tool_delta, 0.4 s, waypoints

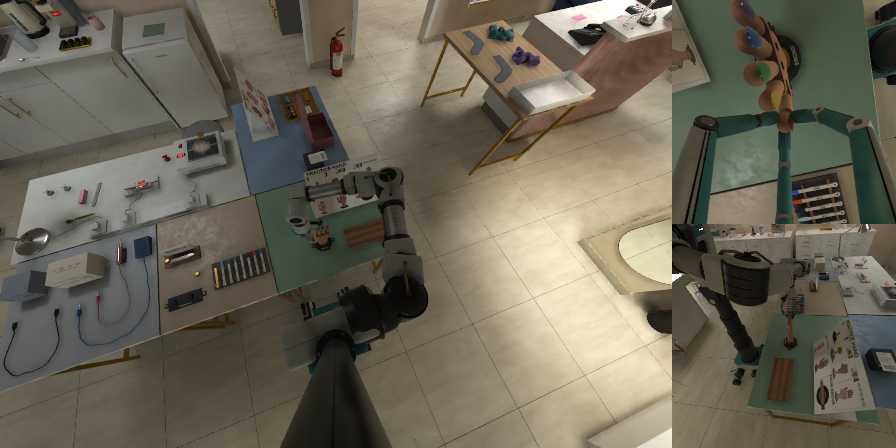R -147 1052 391, 3 100 5, -47 5 -88, 13, tips 0 -12 199, 12 7 199, -11 7 199. Base. Camera 1234, 0 92 40, 100 0 0

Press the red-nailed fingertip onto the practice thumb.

R500501515501499499487t500514495i480489491m521489491 B500500500
